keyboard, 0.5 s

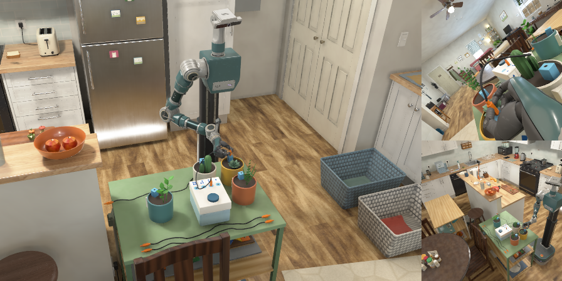R 136 1220 1789, 82 22 -53, -53 -9 -85, 0, tips 20 37 106, 19 58 107, 7 45 62, -11 43 55, -22 42 51. Base. Camera 1374, 1 54 84, 100 -2 0

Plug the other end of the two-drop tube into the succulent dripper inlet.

> d1 r2 i1 j3
